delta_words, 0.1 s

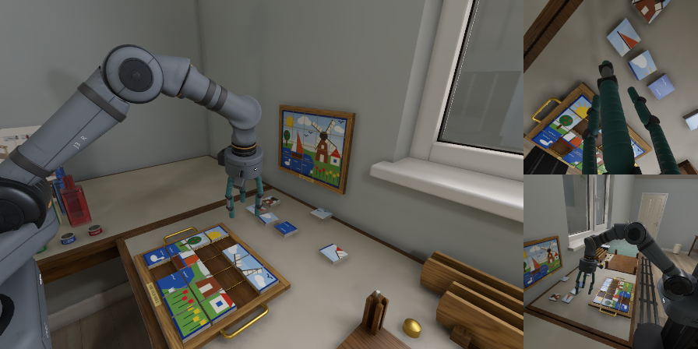R -57 367 654, -5 97 23, 78 -11 61, 70. Base. Camera 431, 0 37 93, 100 1 0

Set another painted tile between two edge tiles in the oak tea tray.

R right 41 down 6 away 29 ccw 13 tipright 1 B500500500
